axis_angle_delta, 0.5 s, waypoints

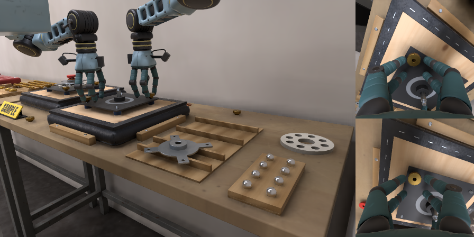R 420 -80 91, 1 0 -100, -96 -30 -1, 33, tips 19 -24 131, 19 25 131, -19 25 131, -19 -25 131. L 292 33 89, 0 0 -100, 86 52 0, 33, tips 18 25 131, 19 -25 131, -19 -24 131, -19 25 131. Base. Camera -182 -669 255, 76 58 -30, 60 -80 -3

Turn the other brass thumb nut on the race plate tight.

right position: -0.9 -0.5 0.0; rotation: -0.02 0.00 1.00 33.3; gripper: 3.3; thumb: 0.0 0.0 0.0; index: 0.0 0.0 -0.1; middle: 0.0 0.1 0.0; ring: 0.0 0.0 0.0
left position: 0.7 0.8 0.0; rotation: 0.00 -0.01 1.00 33.7; gripper: 3.3; index: 0.0 0.0 0.0; middle: 0.0 -0.1 0.0; ring: 0.0 0.0 -0.1
base: 0.0 0.0 0.0
